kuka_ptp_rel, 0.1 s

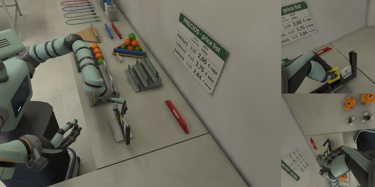R joints 80 92 -17 74 -85 108 -61, 514 -372 440, 60 79 13, 2 15 -99, 24, tips 13 21 104, 18 57 105, 4 58 105. L joints 126 28 -97 77 -122 70 -84, 621 -96 160, 15 -41 -90, -93 -36 0, 0, tips 12 -30 104, 17 -42 105, 3 -45 105. Torso joints 187. Base. Camera 673 -721 922, 4 71 -70, 100 -1 5

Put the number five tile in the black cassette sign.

L: PTP_REL {A1 0.35, A2 -1.37, A3 -0.49, A4 -2.61, A5 1.67, A6 1.91, A7 -2.28}
L: GRIP(0.0)
